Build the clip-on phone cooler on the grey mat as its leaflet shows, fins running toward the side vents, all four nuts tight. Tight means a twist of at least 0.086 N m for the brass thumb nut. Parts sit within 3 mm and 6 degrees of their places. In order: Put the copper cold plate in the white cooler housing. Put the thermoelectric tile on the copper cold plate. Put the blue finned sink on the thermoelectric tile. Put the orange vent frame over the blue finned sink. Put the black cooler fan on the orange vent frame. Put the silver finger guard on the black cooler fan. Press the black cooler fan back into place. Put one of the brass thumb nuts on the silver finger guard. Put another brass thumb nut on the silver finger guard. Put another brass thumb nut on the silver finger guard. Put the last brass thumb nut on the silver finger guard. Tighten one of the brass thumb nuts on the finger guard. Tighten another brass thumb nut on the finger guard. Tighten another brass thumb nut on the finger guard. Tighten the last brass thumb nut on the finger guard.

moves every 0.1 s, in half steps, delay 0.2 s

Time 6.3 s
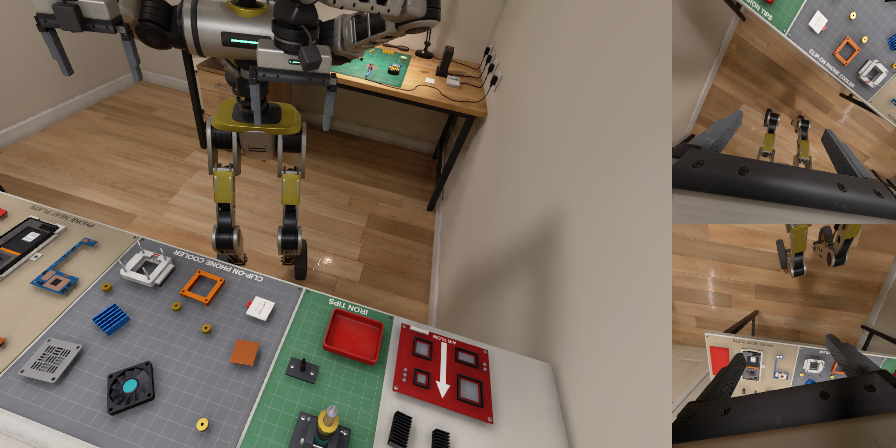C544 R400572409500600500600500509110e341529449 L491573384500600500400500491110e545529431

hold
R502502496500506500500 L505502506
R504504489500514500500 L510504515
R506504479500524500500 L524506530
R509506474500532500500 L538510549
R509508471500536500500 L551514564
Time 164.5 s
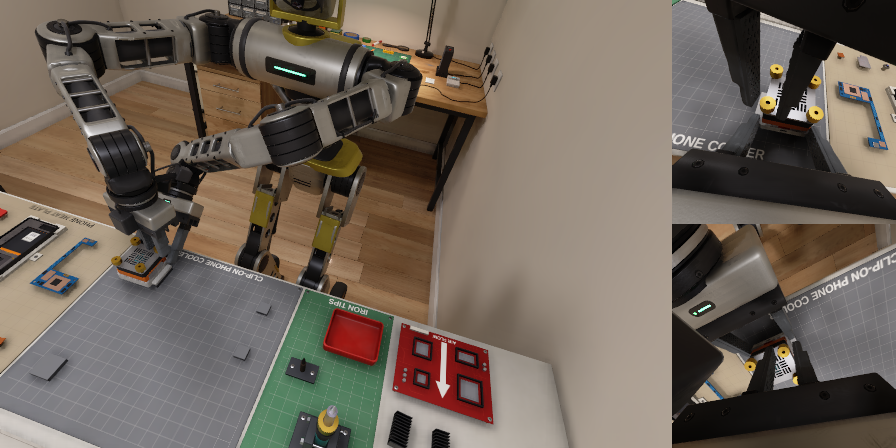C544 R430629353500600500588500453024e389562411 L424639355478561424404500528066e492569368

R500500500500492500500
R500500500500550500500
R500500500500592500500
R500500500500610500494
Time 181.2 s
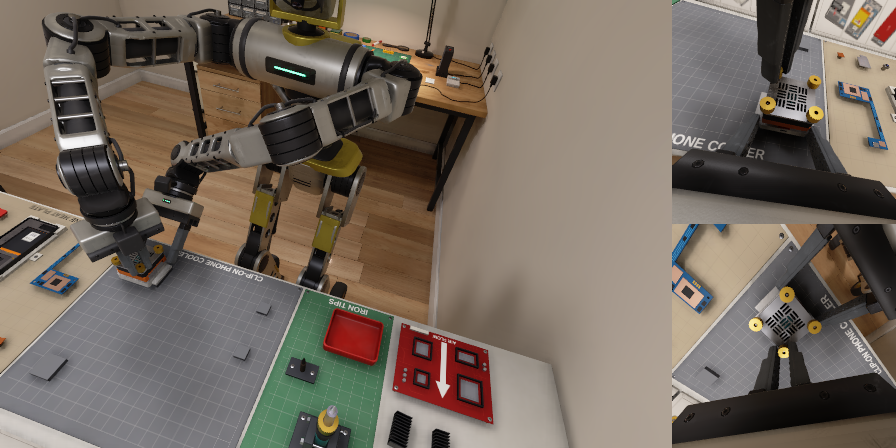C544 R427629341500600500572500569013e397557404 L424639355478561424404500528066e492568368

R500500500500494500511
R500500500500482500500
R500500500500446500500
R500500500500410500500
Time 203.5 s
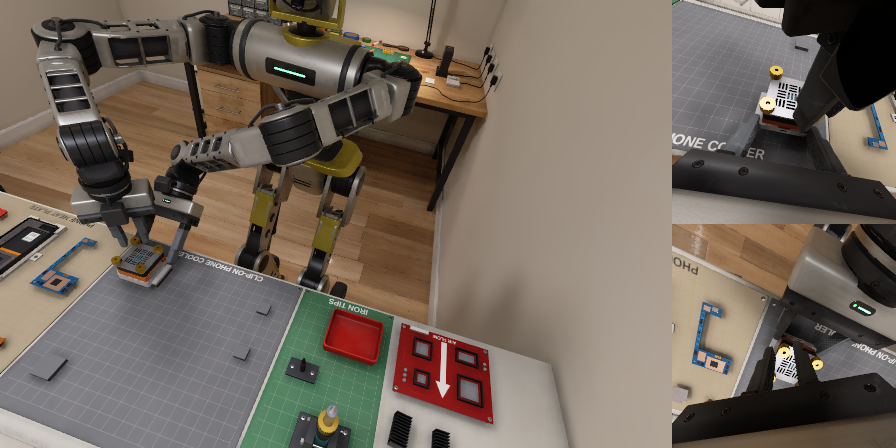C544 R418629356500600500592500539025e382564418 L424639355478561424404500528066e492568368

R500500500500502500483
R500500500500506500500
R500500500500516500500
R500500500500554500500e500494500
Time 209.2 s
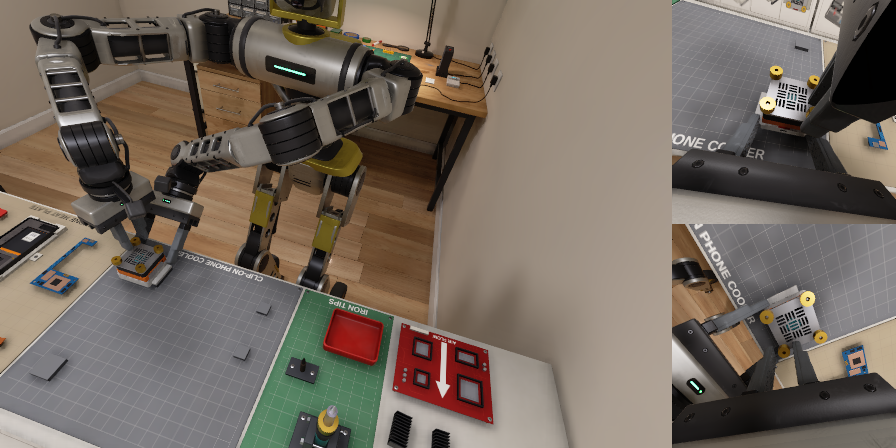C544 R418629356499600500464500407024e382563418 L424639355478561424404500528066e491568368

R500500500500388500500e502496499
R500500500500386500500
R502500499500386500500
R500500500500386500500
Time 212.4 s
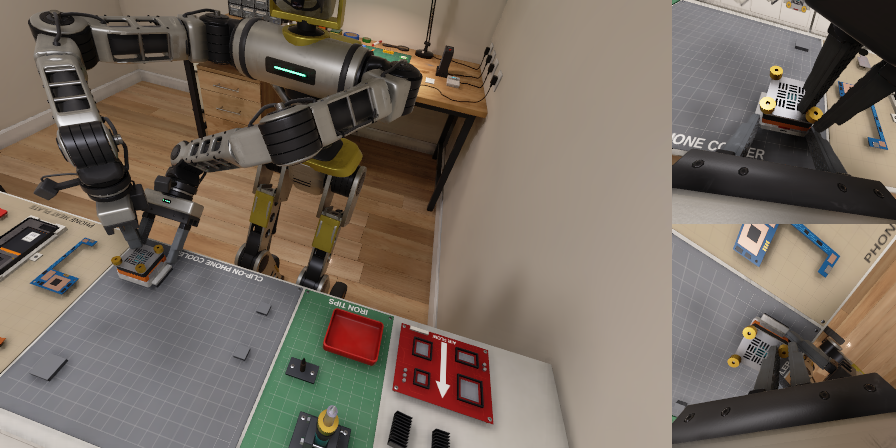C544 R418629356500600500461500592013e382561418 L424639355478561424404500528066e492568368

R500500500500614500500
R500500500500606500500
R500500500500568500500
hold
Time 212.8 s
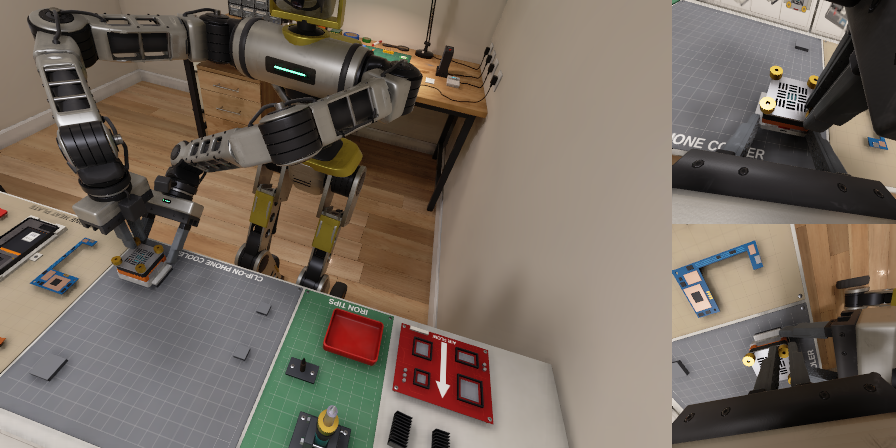C544 R418629356500600500543500590013e382560417 L424639355478561424404500528066e492568368

hold
hold
R500500500500494500511
R500500500500482500500
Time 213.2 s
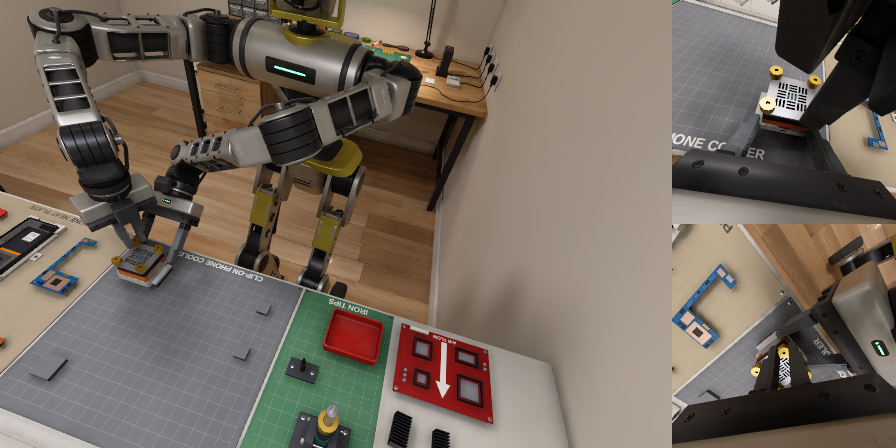C544 R418629356500600500567500574013e382560417 L424639355478561424404500528066e492568368

R500500500500446500500
R500500500500408500500
R500500500500390500500
R500500500500388500500
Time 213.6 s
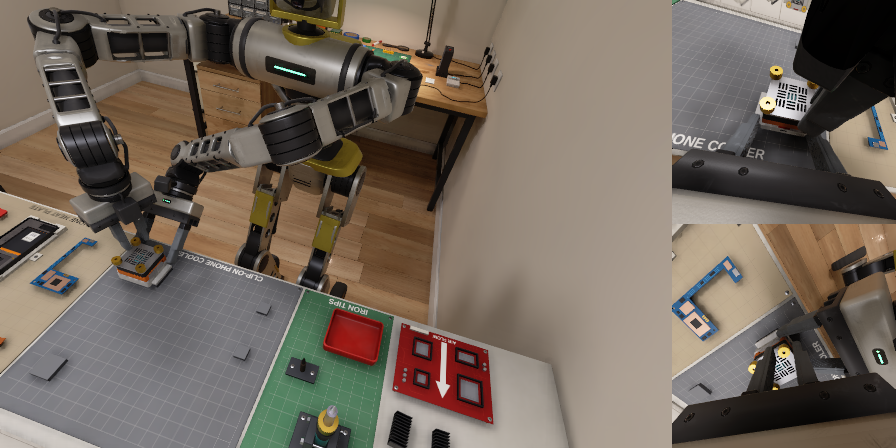C544 R418629356500600500553500585024e382560418 L424639355478561424404500528066e492568368

R500500500500386500500e502496499
R500500500500386500500
R500500500498386501500
R500500500500386500500
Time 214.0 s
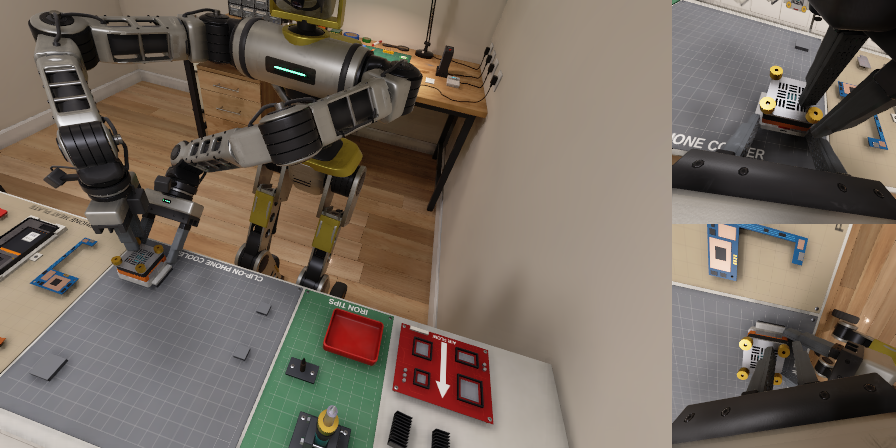C544 R418629356500600500474500597024e382561418 L424639355478561424404500528066e492568368

R500500500500386500500
R500500500500386500500
R500502500500386500500
R500500500500388500500
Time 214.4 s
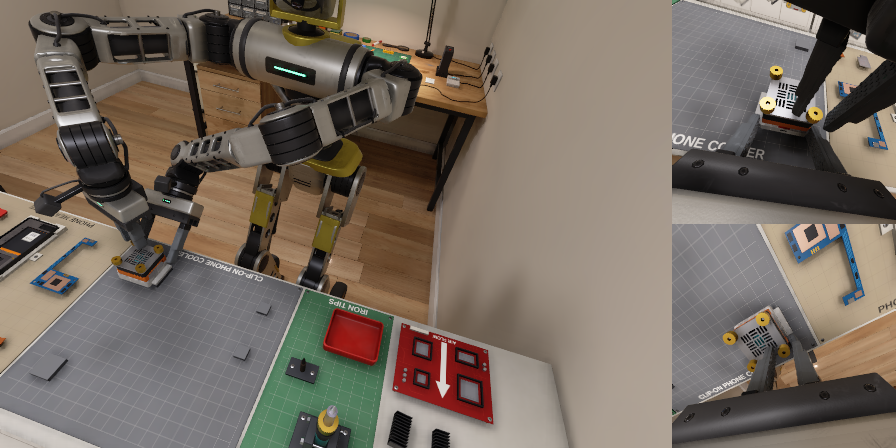C544 R418629356500600500411500545024e382561418 L424639355478561424404500528066e492568368

R500500500500388500500e502494499
R500500500500386500500
R500500500500386500500
R500500500500386500500
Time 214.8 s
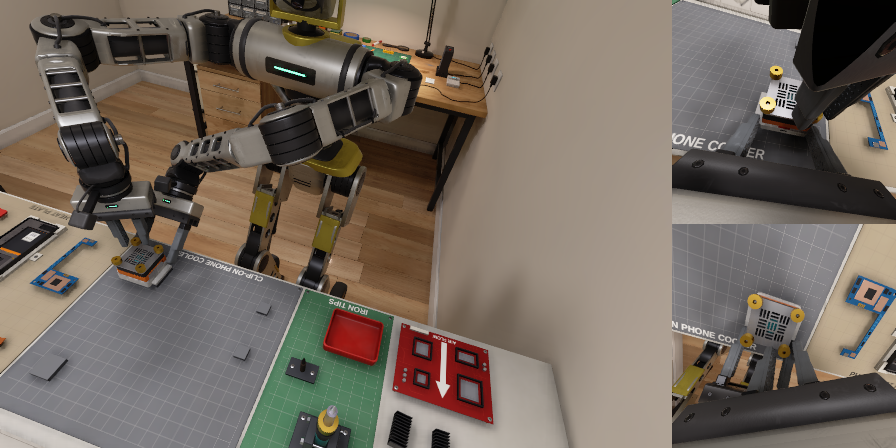C544 R418629357500600500406500465024e382562418 L424639355478561424404500528066e492568368

R500500500500386500500
R500500500500386500500
R500500500500386500500
R500500500500386500500
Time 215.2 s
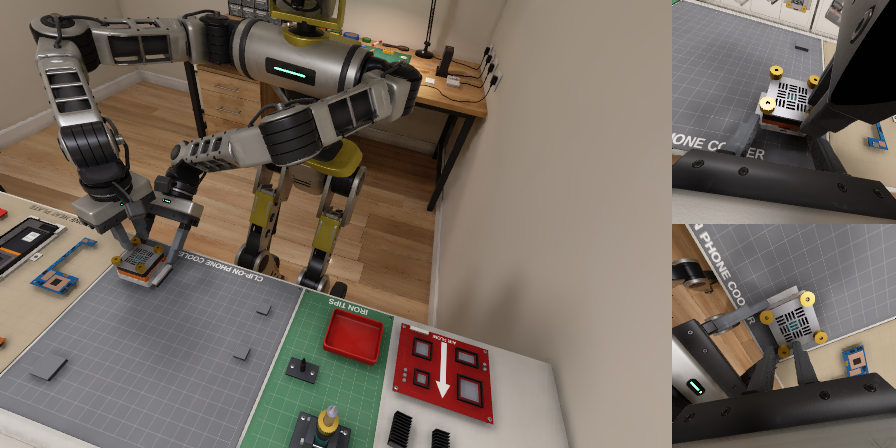C544 R418629356500600500455500411024e382562418 L424639355478561424404500528066e492568368

R500500500500386500500e500498500
R500500500500386500500
R500500500500388500500
R500500500501388502500
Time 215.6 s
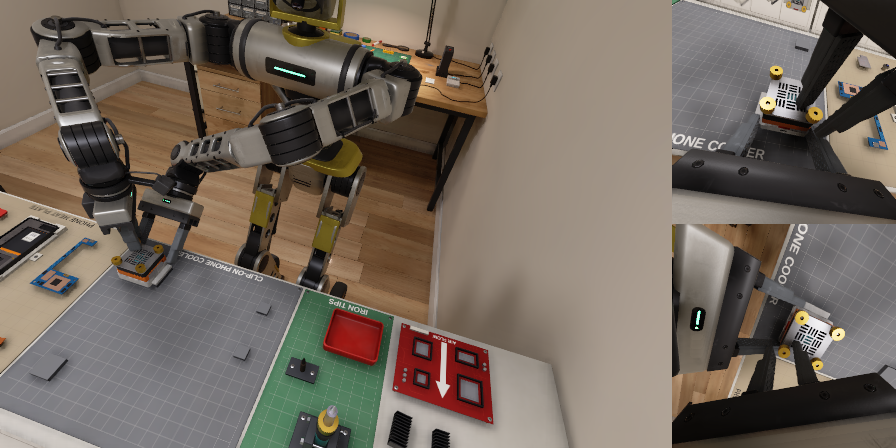C544 R418629356500600500546500411024e382563418 L424639355478561424404500528066e492568368

R499500498501386502500
R500500500500394500483
R500502500500438500500
R500500500500492500500
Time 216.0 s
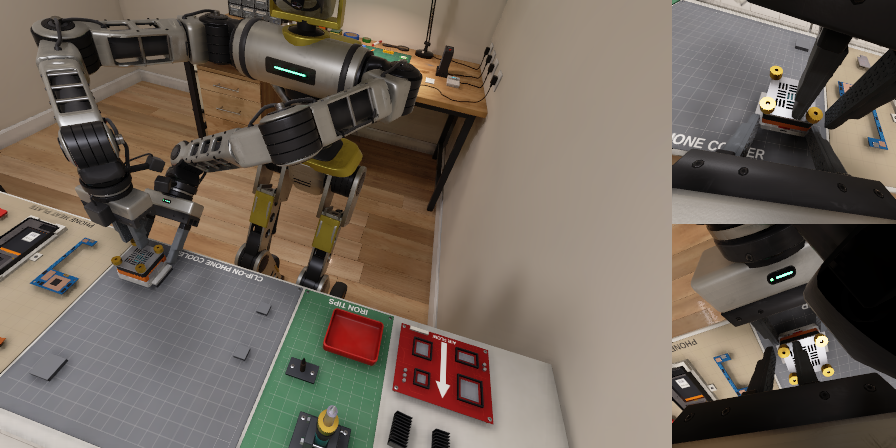C544 R418629356500600500597500474024e382564418 L424639355478561424404500528066e492568368

R500500500500550500500e502490499
R500500500500592500500
R500500500500610500500
R500500500500614500500
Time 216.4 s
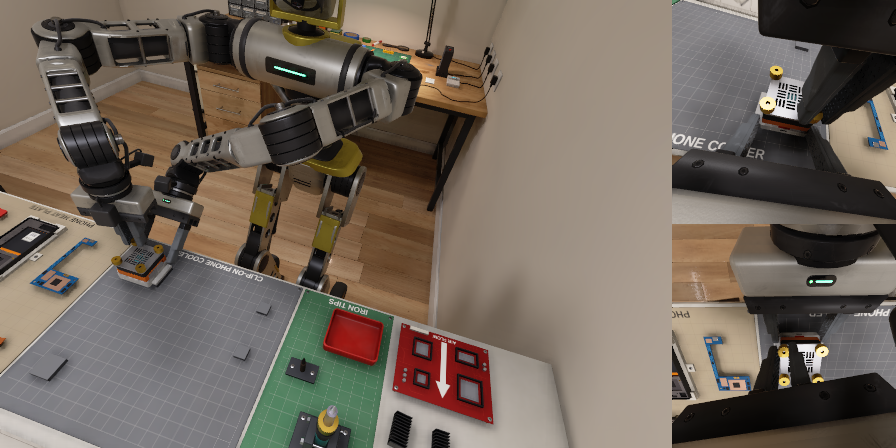C544 R418629356500600500599500485014e382563418 L424639355478561424404500528066e492568368

R500500500500614500500
R500500500500614500500
R500500500500614500500
R500500500500614500500e502492499
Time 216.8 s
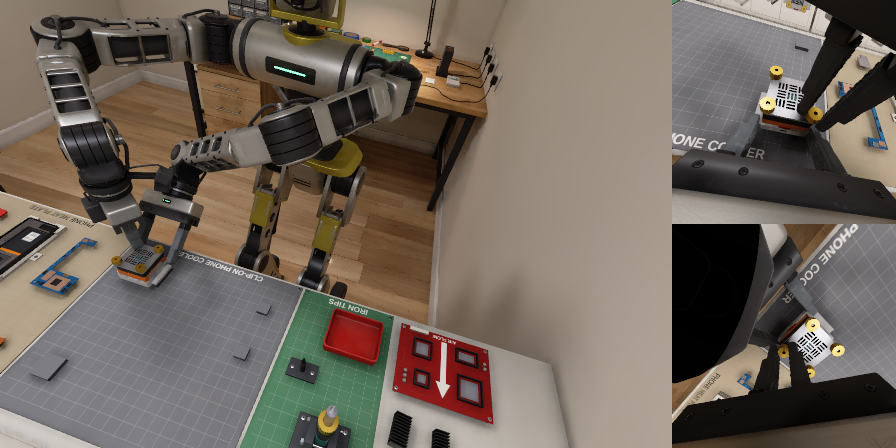C544 R418629356500600500565500424014e382563418 L424639355478561424404500528066e492568368

R500500500500614500500
R500500500500614500500
R500500500500614500500 L500500500
R500500500500612500500
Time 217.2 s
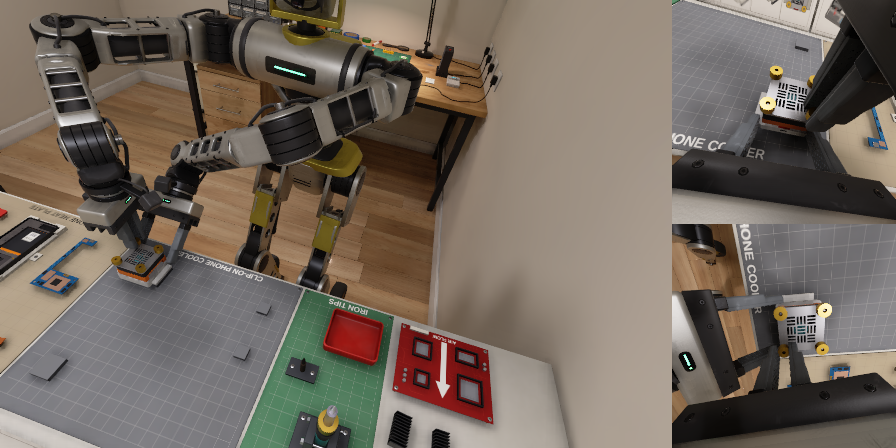C544 R418629356500600500476500403014e382562418 L424639355478561424404500528066e492568368

R500500500500612500500
R500500500500614500500
R500500500500614500500e502492499
R500500500500614500500
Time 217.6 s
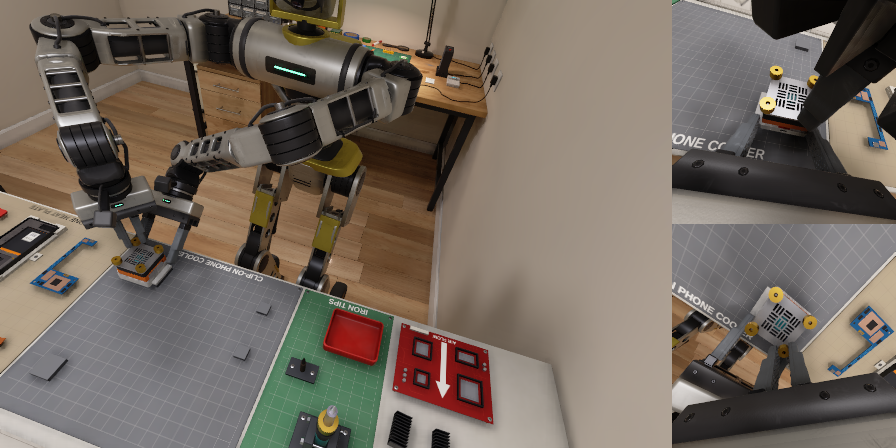C544 R418629356500600500418500443014e382562418 L424639355478561424404500528066e492568368

R500500500500614500500
R500500500500614500500
R500500500500614500500
R500500500500614500500
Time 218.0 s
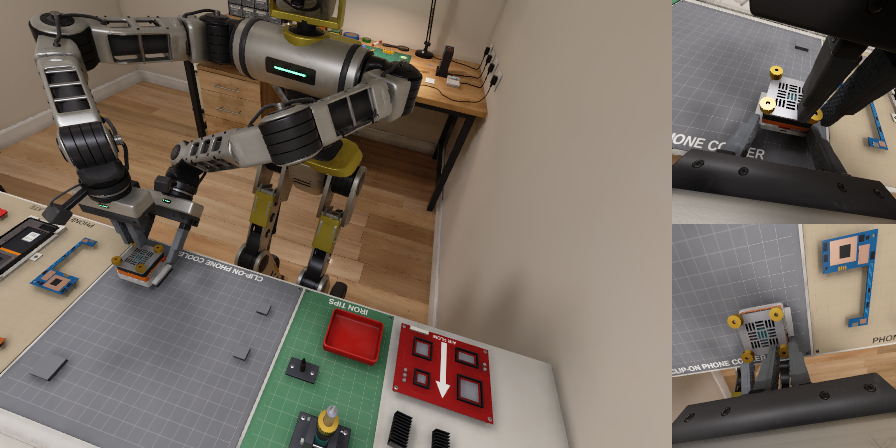C544 R418629356500600500406500533014e382561418 L424639355478561424404500528066e492568368

R500500500500614500500
R500500500500614500500e502492499
R500500500500614500500
R500502500501614502500
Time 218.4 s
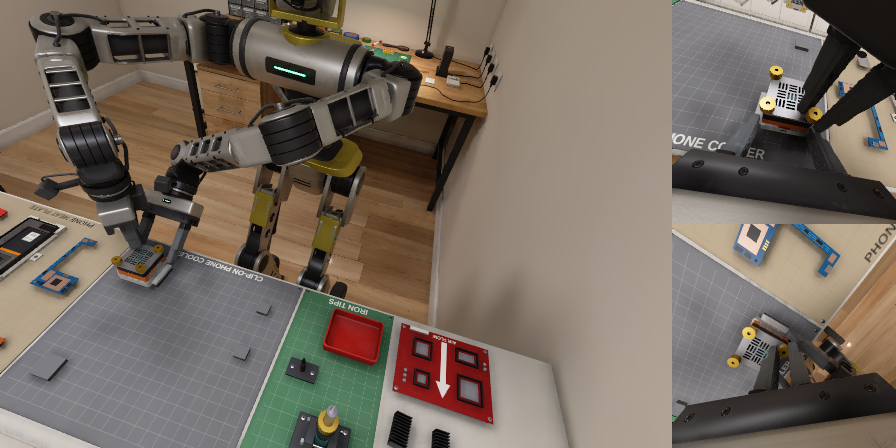C544 R418629356500600500452500588014e382561418 L424639355478561424404500528066e492568368

R500500500500614500500
R500500500500606500500
R500500500500566500500
R500500500500524500500
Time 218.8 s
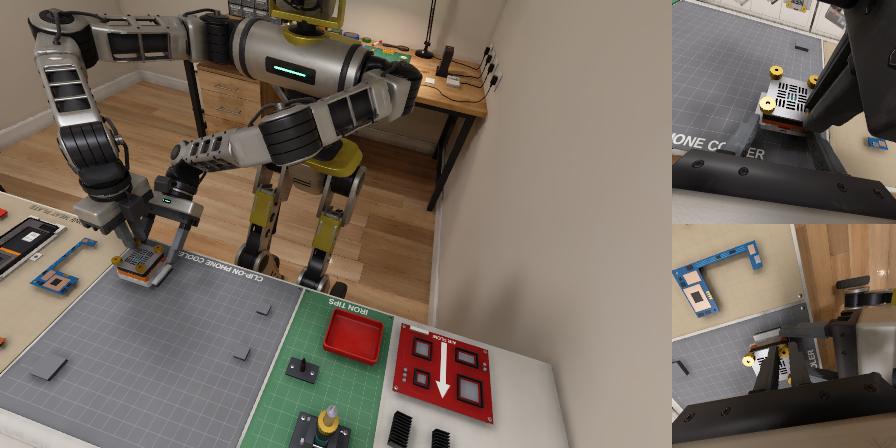C544 R418629356500600500543500590014e382560417 L424639355478561424404500528066e492568368

R500500500500504500500
hold
R500500500500500500511
R500500500500494500500
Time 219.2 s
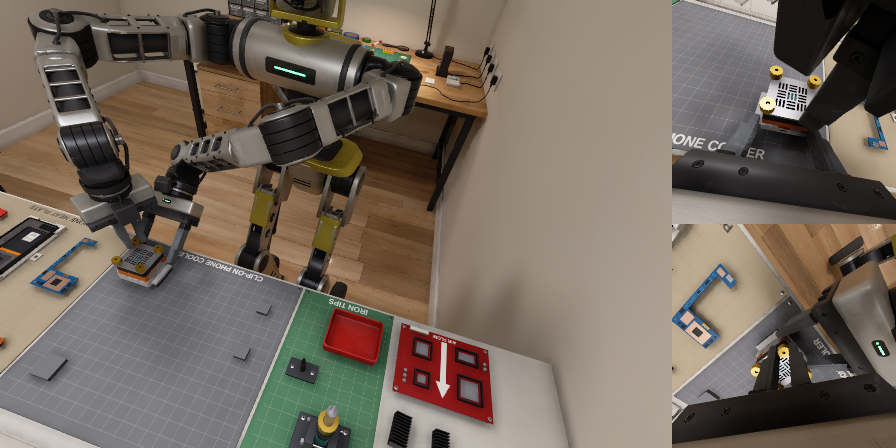C544 R418629356500600500567500574014e382560418 L424639355478561424404500528066e492568368

R500500500500482500500
R500500500500446500500
R500500500500410500500
R500500500500390500500e500498500
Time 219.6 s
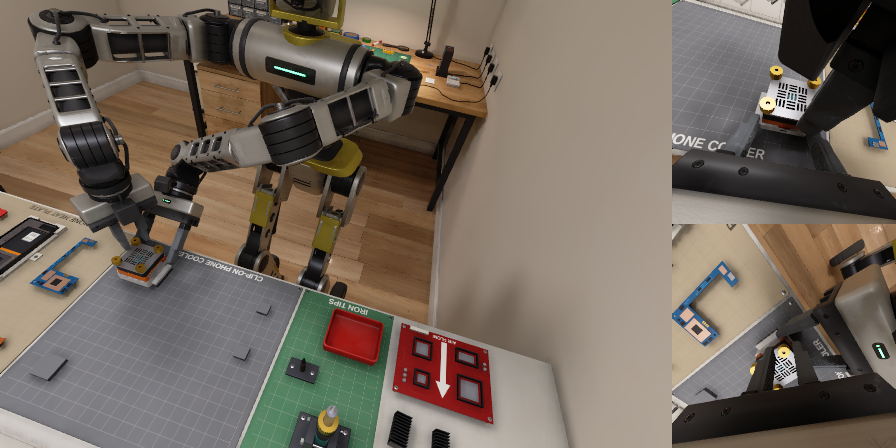C544 R418629356500600500563500578025e382560418 L424639355478561424404500528066e492568368

R500500500500386500500
R500500500500386500500
R500502500500386500500
R500500500500386500500
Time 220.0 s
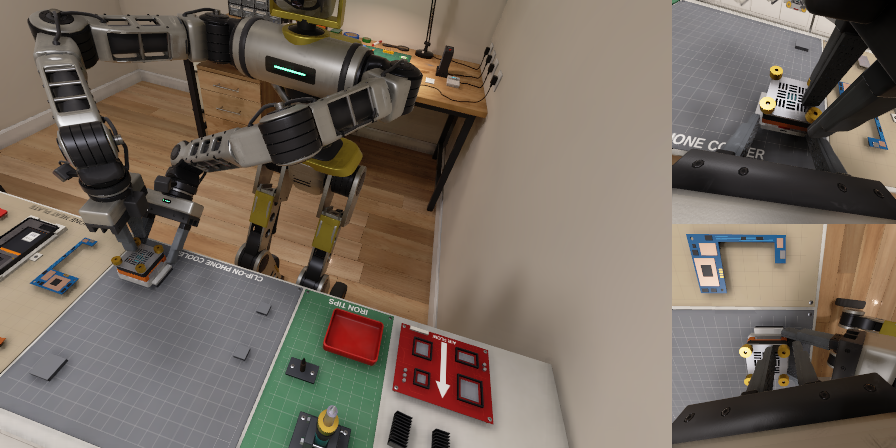C544 R418629356500600500505500600025e382560417 L424639355478561424404500528066e492568368

R500500500500386500500
R500500500500386500500
R500500500500386500500e502496499
R500500500500388500500
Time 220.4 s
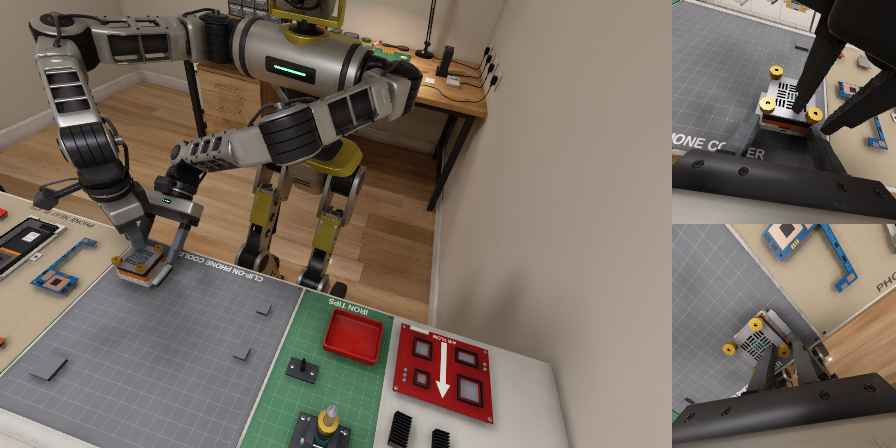C544 R418629356500600500422500563025e382562418 L424639355478561424404500528066e491568368

R500500500500388500500
R500500500500386500500
R500500500499386498500
R500500500500386500500
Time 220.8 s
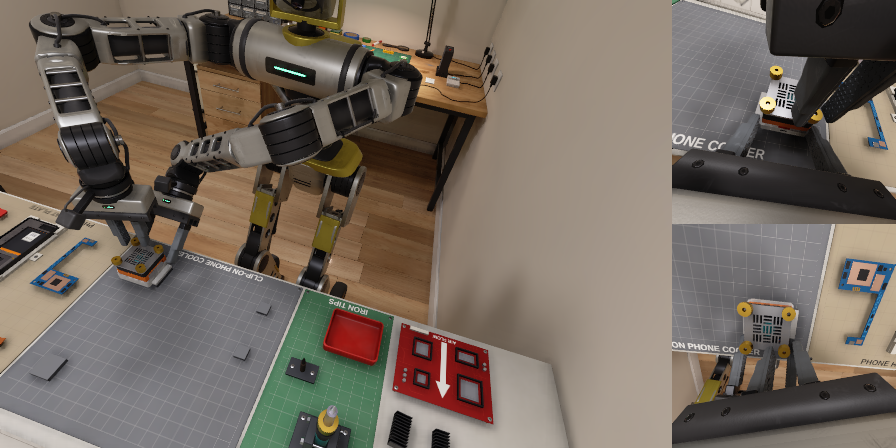C544 R418629356500600500401500485025e382562417 L424639355478561424404500528066e492568368

R500500500500386500500
R500500500500386500500e500498500
R500500500500386500500
R500500500500386500500
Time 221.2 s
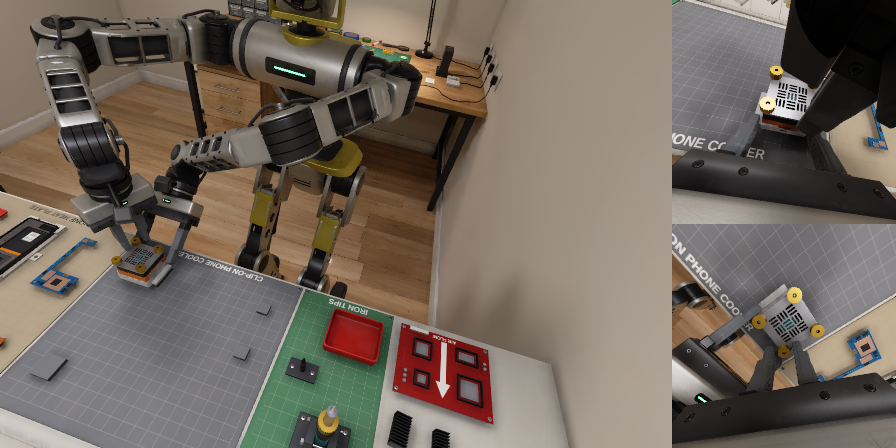C544 R418629356500600500446500416025e382563418 L424639355478561424404500528066e492568368

R500500500500386500500
R500500500500386500500
R500500500500386500500
R500500500500388500500
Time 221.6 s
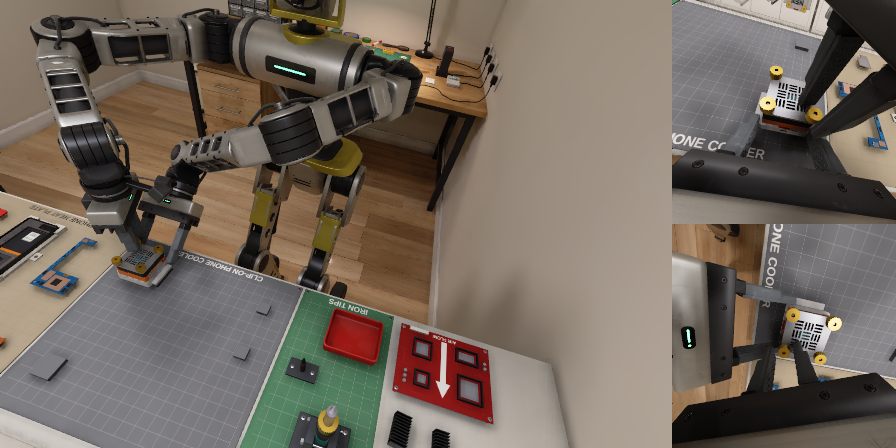C544 R418629356500600500516500401025e382563418 L424639355478561424404500528066e491568368

R500500500500388500500e502496499
R500500500500386500500
R500500500500394500483
R498500501501438502500
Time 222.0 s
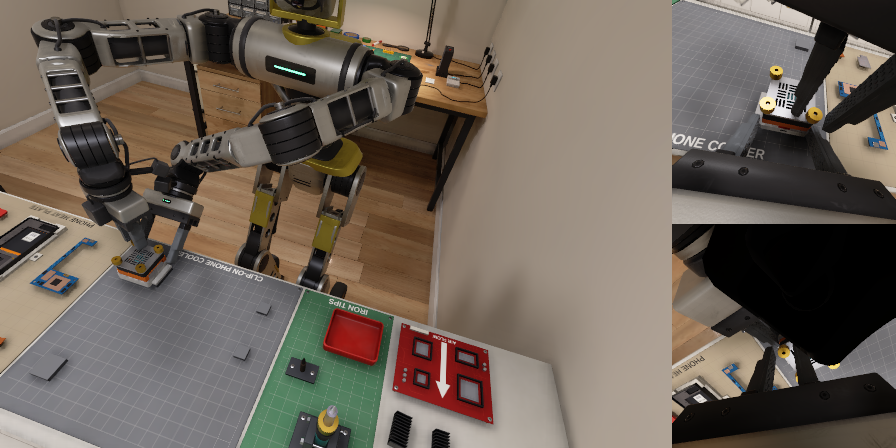C544 R418629356500600500589500454025e382563418 L424639355478561424404500528066e492568368

R500500500501492502500
R500500500500550500500
R500500500500590500500
R500500500500608500500
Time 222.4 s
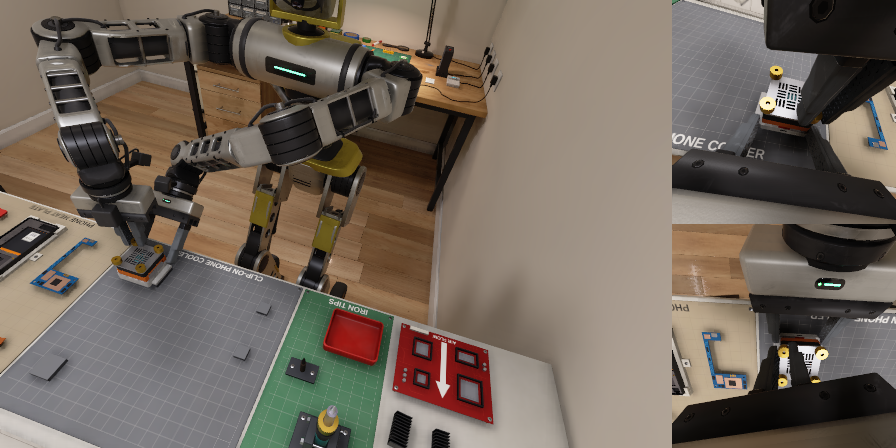C544 R418629356500600500600500498014e382564418 L424639355478561424404500528066e492568368

R500500500500612500500e502492499
R500500500500612500500
R500500500500612500500
R500500500500612500500
